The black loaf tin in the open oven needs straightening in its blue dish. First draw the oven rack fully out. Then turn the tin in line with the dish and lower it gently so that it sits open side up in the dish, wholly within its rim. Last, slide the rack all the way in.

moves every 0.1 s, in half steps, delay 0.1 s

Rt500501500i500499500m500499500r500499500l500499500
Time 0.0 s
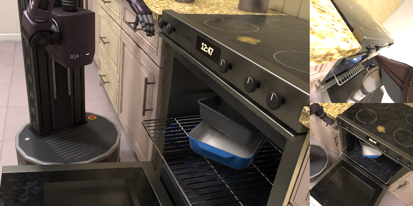C527 R494574551500600500569500428080t513490603i518589604m503590605r489590602l476588586e418519536

R498504493500498500500t500512501i500488501m500488500r500488500l500491504
R497510482500494497500t500512501i500486501
R493520459500488494500t500514500i500487500m500488500r500489500l500492504
R492530437499480489500t500511500i500490500m500488500r500489500l501489503e471524421
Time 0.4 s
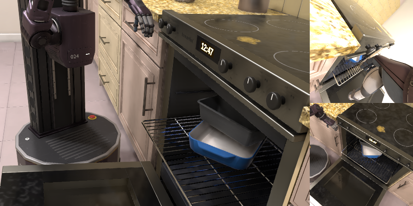C527 R494575549501600500571499429064t513501604i518576605m503579605r489579602l476580589e418519534

R491540417499474486500t500507500i500497500m500497500r500492500l501493502e461540396
R492548407499470483500t501519498i500490499m500494499r500494500l500495500
R494554404497468482500t500507500i500497500m500498500l500498500
R500558406499468480500t501517497i500490499m500493499r500499500
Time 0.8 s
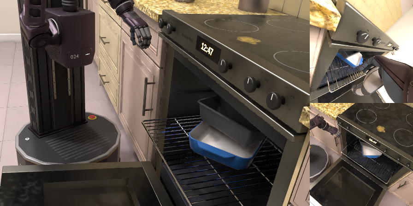C527 R493584532511599501582491444038t513517604i518566605m503570605r490569602l477571592e410526517

R504562408497470479500t500492500i500503500m500499500
R509566409499470477500t500490501
R513568413497470476500
R518570414497470476500
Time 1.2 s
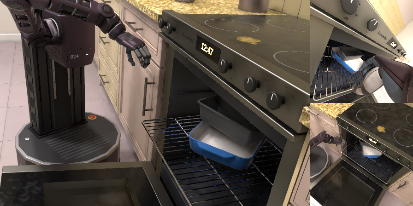C527 R494598511527596504591476465043t513512604i518568605m503568605r490569602l477570592e399545495

R521570417497472476500
R524572419497472473500
R525574421497472473500
R525576423497474473500
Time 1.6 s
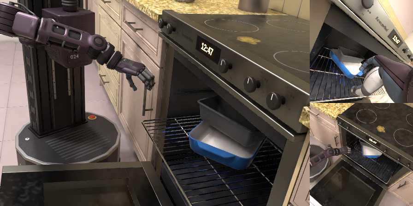C527 R499612495542590509590460484045t513511605i518568605m503568605r490569602l477570592e397563486

R525578426498476472500
R524584433498478469500
R522590445498480466500
R519596458496484465500
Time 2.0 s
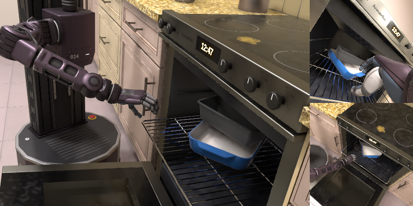C527 R505629481557580516581442498045t513511605i518568605m503568605r490569602l477570592e401581483

R514604472495490463500
R509608490493496462500
R506608502492502464500
R505602512491506465500
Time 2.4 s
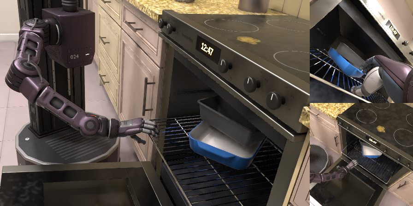C527 R507647477573566517567426505045t513511605i518568605m503568605r490569602l477570592e405601484

R502582515493506472500
R501558514495504482500
R502532510495502490500
R500512506498502496500
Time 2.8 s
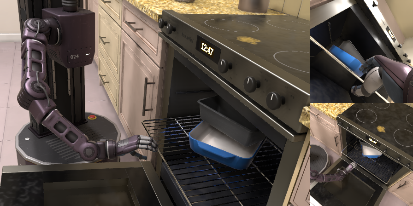C527 R508662479584553511553415507045t513511605i518568605m503568605r490569602l477570592e410622492

R500502503
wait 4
R500498503
hold
R501496501
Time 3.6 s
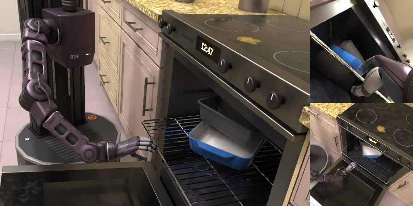C527 R508663480584553511552415506045t513511605i518568605m503568605r490569602l477570592e410622492

R501498501
hold
hold
R512496505t500506500i500495500m500495500r500495500l500496500
R525496508
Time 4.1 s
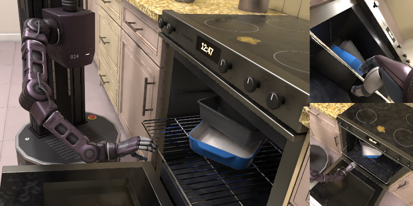C527 R508662480584553511552415506045t513511605i518568605m503568605r490568602l477570592e410622493

R543496514i500495500m500495500r500495500l500496500
R553496518t500504500i500496500m500496500r500495500l500496500
R549496517t500504500i500496500m500496500r500495500l500496500
R535494515t500504500i500496500m500496500r500494500l500496500
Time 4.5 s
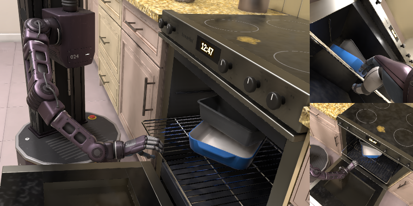C527 R517662482584553511552415506031t513517605i518561605m503561605r490561602l477564592e419623496

R519496509t499505500i500496500m500496500r500494500l500496500
R507496504t499505500i500496500m500496500r500494500l500495500
Rt500505499i500496500m500496500r500494500l500495500
Rt500505499i500496500m500496500r500494500l500495500
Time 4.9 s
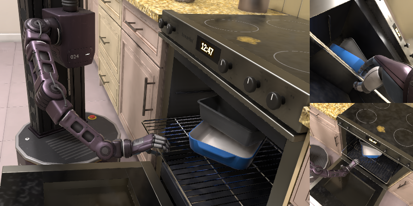C527 R521662484584553511552415506022t512522605i518557605m503557605r490555602l477559592e421623497

Rt500504500i500496500m500496500r500494500l500495500
Ri500496500m500496500r500494500l500494500
Rt500498500i500496500m500496500r500499499l500494500
Rt500498500i500496500m500495500l500494500
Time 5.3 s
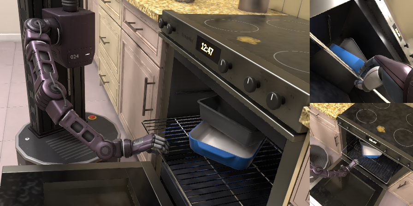C527 R520661484584553511552415507014t512525605i518552605m503552605r489549603l477551592e421623497

Rt501507498i500498499m500499499r500497499l500498500
Rt502522493i500492497m500496498r500497499
Rt504533485i499485493m500493496r501496498
R494500500t504533483i499482492m501490495r501493497
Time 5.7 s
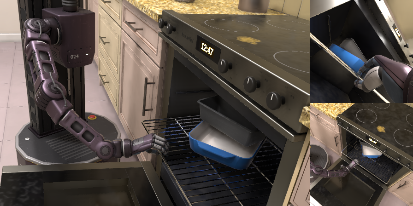C527 R520661484584553511552415507010t513529603i518550605m503552605r489549603l477548592e421623497

R487498497t504530485m501488495r501493497
R470498492t504529485
R454498486t503529485
R438498482m500488494
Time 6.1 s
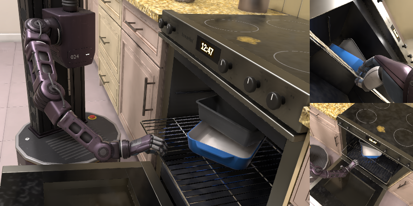C527 R517661482585551511551414506008t514530603i521550605m504552605r490549602l476548592e416623495

R428498479
R426498477
R426498477
R434498481
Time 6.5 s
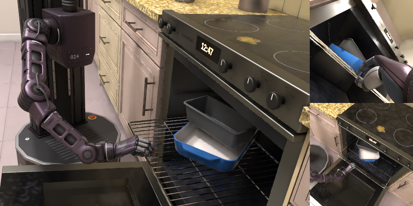C527 R504661477586551511550414506008t514530603i521550605m504552605r490549602l476548592e404622491

R444498485
R460498491
R473498495
R481498497i495482491
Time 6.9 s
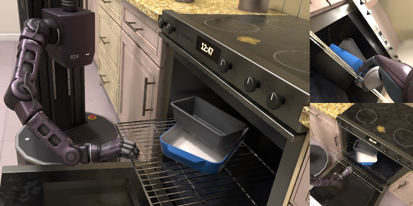C527 R494661474586551510550414506008t514530603i521550605m504552605r490549602l476548592e397620489

R484498500
R489500501
R492500503i491480490m499490495
hold
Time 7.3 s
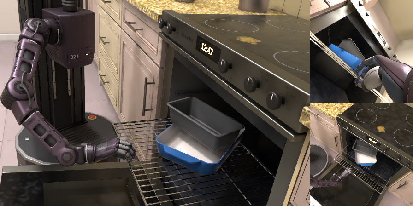C527 R492661473586550511550414506008t514529603i525549605m504551605r490549602l476548592e396620489

hold
Rt505528486i499483492m501488494r501492497
R493498496t504522491i501487495m501491496r501494498
R483498493499500507500t502508498i501495499m501497499r500498499
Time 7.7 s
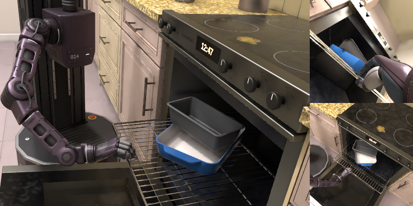C527 R492661474586551511550414507008t511530603i514549604m502552605r489549602l476548592e396620489

R471494488495500509500t500499500i501501500m500501500r500501500l500501500
R468474488488498511500t500497500i500502500m500503500r500503500l500504500
R478446489484498512500t499495500i500503499m499505500r500504500l500506500
R510418498478494513500t500486500i501514500m500513500r500513500l500515500
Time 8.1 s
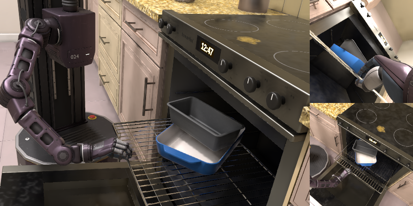C527 R487659472583555510554417512016t512524604i516552605m503554605r489552602l476551592e391614487

R534402506475492513500t500486500
R549400511475492513500t501490500i501510500m501508500r500510500l500511500
R552398511475494513500t501497500i501504500r500506500l501507499
R555400514475492513500
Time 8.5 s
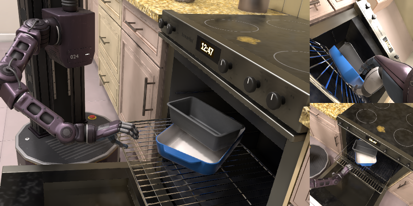C527 R494641473578563504560425527041t512512604i517566605m503566605r489565602l476566592e392600483

R559404515474492514500e545404494
R568416517471492514500e561404503
R575432518468490515500e579410514
R583454521468490515500e595422525
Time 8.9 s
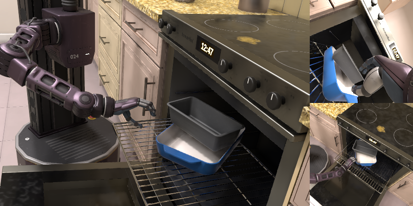C527 R506623475571570495565437544041t513512604i518566605m503567605r489567602l477569591e404581483

R588474522467490516500
R591490522467490516500
R591500522467490516500
R586504520470492516500
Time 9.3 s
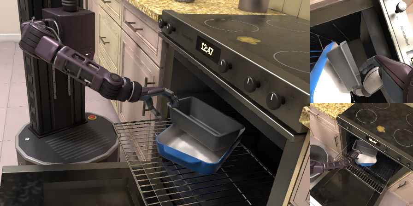C527 R524619479564575484566456561041t513512604i518566605m503567605r489567602l477569591e426572491

R579504519472494513500
R560502516478494510500
R540502512485496505500
R520500507
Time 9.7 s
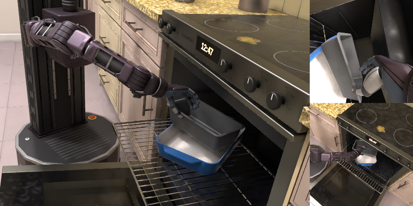C527 R538620481558577474566473570041t513512604i518566605m503567605r489567602l477569591e441573502

R507500504497500500500
hold
hold
R500514503t500505500i500496500m500495500r500495500l500494500
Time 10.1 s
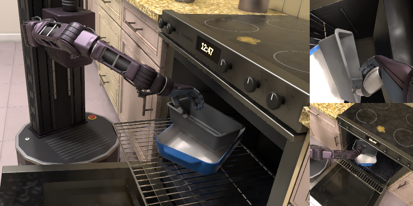C527 R539620482558577473566475571041t513512604i518566605m503567605r489567602l477569591e442574503

R502530504
R504544504i500495500m500495500r500495500l500494500
R507548507t500504500i500496500m500495500r500494500l500494500
R506544508i500496500m500495500r500494500l500494500
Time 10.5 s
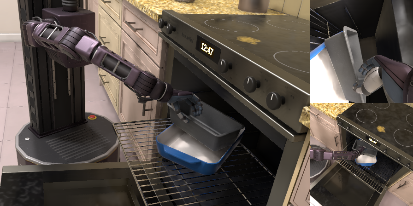C527 R540628482558577473566475571030t513518604i518561605m503560605r489561602l477561591e444579503

R505536507t500503500i500496500m500495500r500494500l500495500
R503522505t500503500i500496500m500495500r500494500l500495500
Rt500503500i500496500m500495500r500494500l500495500
Rt500503500i500496500m500495500r500494500l500496500
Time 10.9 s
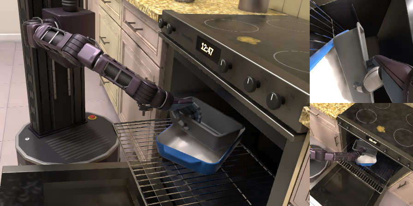C527 R541633483558577473566475571021t513521604i517556605m503554605r489553602l477554591e445583503

Rt500503500i500496500m500495500r500494500l500496500
Rt500504500i500496500m500495500r500494500l500496500
Rt500504500i500496500m500495500r500494500l500496500
Rt499504500i500496500m500495500r500495500l500496500
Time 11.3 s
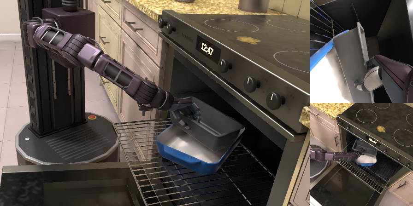C527 R541633483558577473566475571011t513525604i517551605m503548605r489545603l477549591e445583503

Rt499504500i500496500m500495500l500496500
Rt500504500i500496500m500496500l500496500
Rt500504500i500496500
Rt500504500i500496500
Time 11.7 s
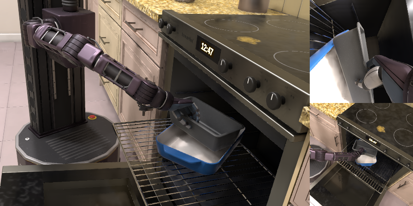C527 R541633483558577473566475571002t513529604i517546605m503543606r489542603l477544591e445583503

R499492501500504500500t500499500i500495500
R500478503500508500500t501512496i500495498m501495498r501496499l500496500
R500472506500514500500t503526488i499489494m501492495
R501480511500524500500t505535480i499486491m501490494r501494497
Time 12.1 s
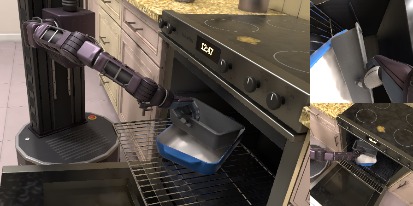C527 R541630483556577470570475567000t513531604i517542605m504542605r489542603l476542592e444579503

R498488517500532500500t505533481r502492496l501499500
R497492521500536500500i499483491m501488494l501499500
R499494523501540499500i500482491r501494497
R498500520499540499500t503530483r500496498e494498495
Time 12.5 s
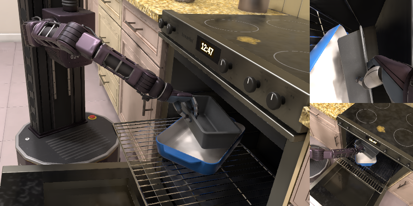C527 R541629486547577458584475549000t514533603i517544605m504542606r490540602l477540592e441572502

R500502521499540499500m500489493l501499500e494516492
R500504521500538500500e500526494
R503504521500540500500r502495498e514530505
R506508521500540500500
